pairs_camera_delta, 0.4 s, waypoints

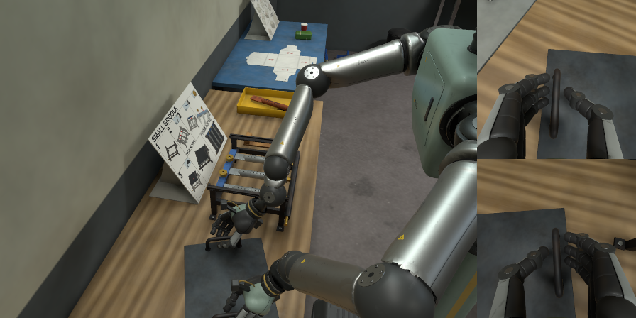R -55 247 1118, -65 64 41, -12 -62 77, 24, tips 0 -22 144, 23 20 146, 0 20 146, -23 20 146. L -23 400 924, -66 64 40, -12 -61 78, 22, tips 0 21 145, 23 -19 146, 0 -19 147, -23 -19 147. Base. Camera 933, -1 -79 -62

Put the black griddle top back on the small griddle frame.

R: grip=-11 thumb thumb_x=+0 thumb_y=+6 thumb_z=+0 index index_x=+0 index_y=-6 index_z=+0 middle middle_x=+0 middle_y=-6 middle_z=+0 ring ring_x=+0 ring_y=-6 ring_z=+0 | L: grip=-15 thumb thumb_x=+0 thumb_y=-8 thumb_z=+0 index index_x=+0 index_y=+8 index_z=+0 middle middle_x=+0 middle_y=+8 middle_z=+0 ring ring_x=+0 ring_y=+8 ring_z=+0 | base forward=+0 left=+0 turn_left=+0.0
